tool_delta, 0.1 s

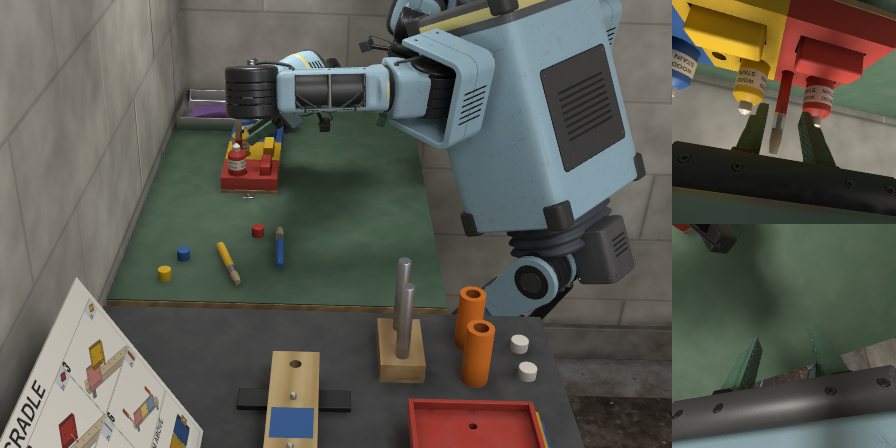R 126 757 1775, -26 97 4, 15 0 99, 54. L -153 793 1730, -78 62 -1, 1 1 -100, 36. Base. Camera 898, 2 50 86, 100 -3 0

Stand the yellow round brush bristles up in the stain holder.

R500500500 L491503488498517497500 B500500500
